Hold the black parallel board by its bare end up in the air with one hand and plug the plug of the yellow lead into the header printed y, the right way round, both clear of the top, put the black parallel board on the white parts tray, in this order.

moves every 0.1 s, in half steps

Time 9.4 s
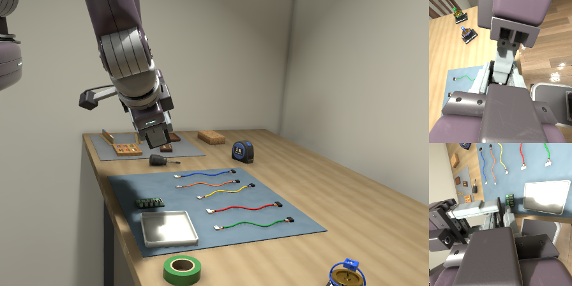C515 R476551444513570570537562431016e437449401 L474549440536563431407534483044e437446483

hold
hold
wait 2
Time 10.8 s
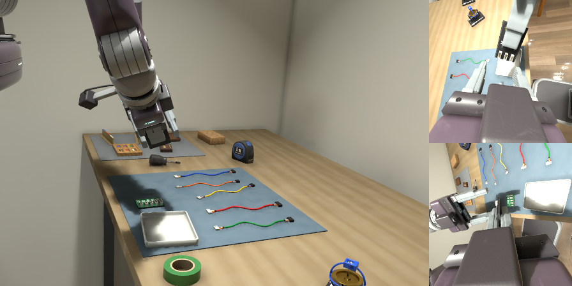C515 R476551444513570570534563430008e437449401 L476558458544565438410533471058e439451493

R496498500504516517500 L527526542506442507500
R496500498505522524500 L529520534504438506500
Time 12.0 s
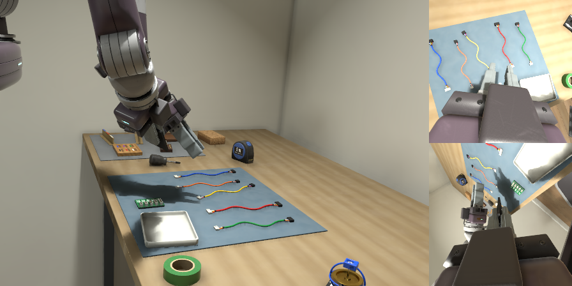C515 R475552444513570570452566442008e441447401 L496570478563577493493496400023e442458483

R497498501506528527500 L522522520476456535500
R496498500506528527500 L520524519479456534500
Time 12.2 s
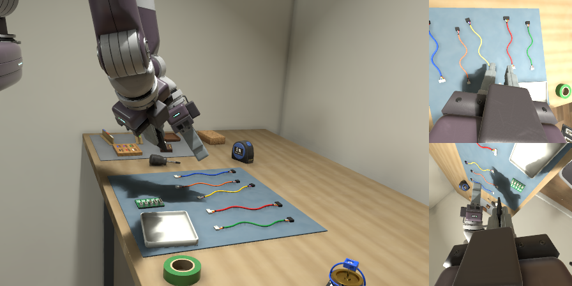C515 R475552444513570570443563447008e442447401 L498572479556583495506489401023e443458484

R496498500508528527500 L516530518480456535500
R497498501507528529500 L513534516482454536500
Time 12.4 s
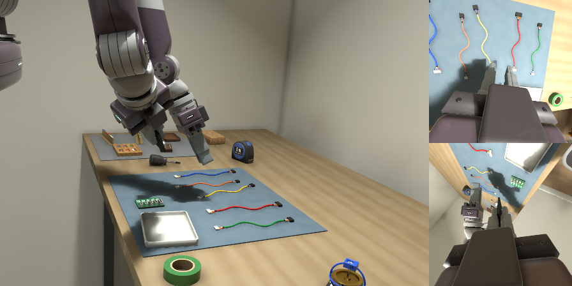C515 R474552444513570571429556457008e443447401 L500576482543590497529483406023e445460486

R497500501505528528500 L506540511485454539500
R497500501505528528500 L501546509489456541500
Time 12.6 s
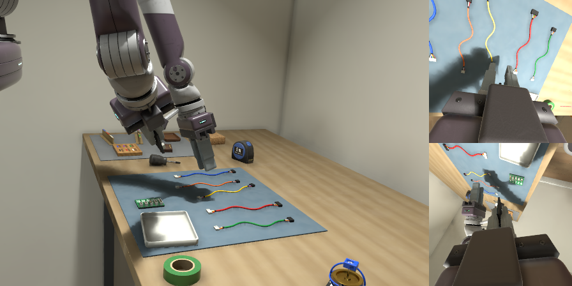C515 R475552444513570570419548466008e443446401 L501581483530595498547484413023e447465486

R496500500506526527500 L494550508494464539500
R496498500504522521500 L490550502498476536500
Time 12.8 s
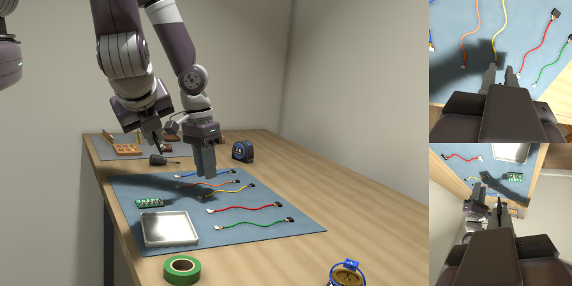C515 R474552444512570570412541475008e444446401 L501586484516599499559490420023e449472487

R496498500504516515500 L489542500500488530500
R497498501502512512500 L489530500502496525500
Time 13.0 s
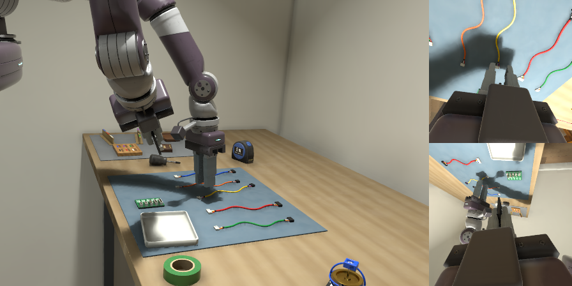C515 R474552444512570571409536480008e444446401 L500591484505600500563497422023e451479487

R497498501501508507500 L493518501502500516500
hold
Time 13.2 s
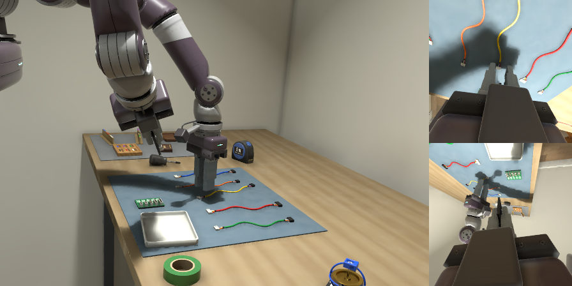C515 R474552444513570570408534483008e444446401 L499592484500600500563500422023e451484486

hold
L497498501
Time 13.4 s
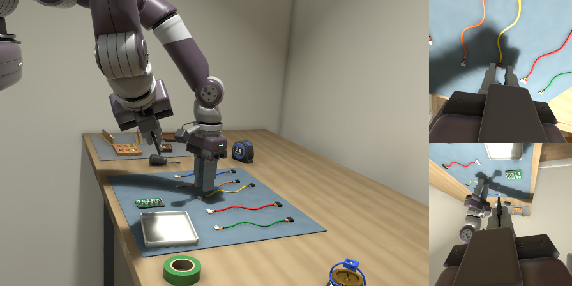C515 R474552444513570570408534483008e444446401 L499592484500600500562500422023e451484486

hold
L499504502500502500496
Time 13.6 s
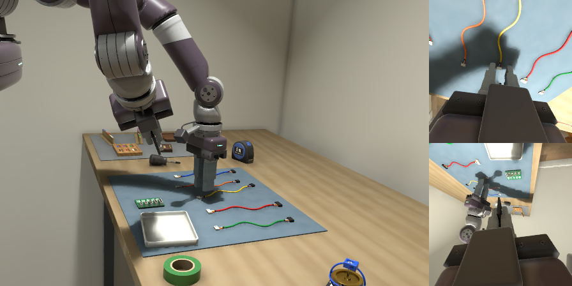C515 R474552444513570570408534483008e444446401 L499593484500600500562500422023e451484486

L500514504500504500500
L502522505
